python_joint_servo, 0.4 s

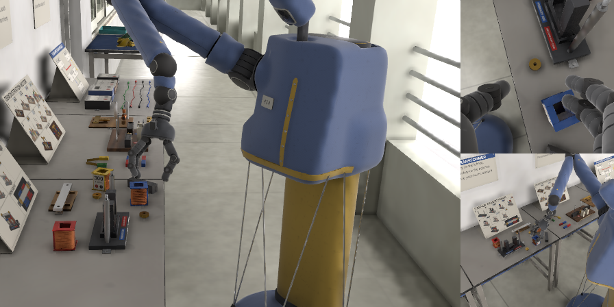R joints 131 40 -134 141 -41 -18 -125, 613 -116 120, 42 29 -86, 56 -83 0, 75, tips 0 -49 176, 15 48 178, -15 47 178. Torso joints 627. Base. Camera 1590 1278 780, -65 -69 -33, -74 68 4
arm.servo_j([2.281, 0.705, -2.339, 2.462, -0.713, -0.311, -2.179])
arm.gripper.move(0.075)
arm.move_thumb(0.000, -0.049, 0.176)
arm.move_index(0.015, 0.048, 0.178)
arm.move_middle(-0.015, 0.047, 0.178)
torso.move(0.627)
base.move(0.000, 0.000, 0.000)

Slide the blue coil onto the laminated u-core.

arm.servo_j([2.211, 0.890, -2.254, 2.375, -0.794, -0.059, -2.633])
arm.move_middle(-0.015, 0.048, 0.178)
torso.move(0.626)
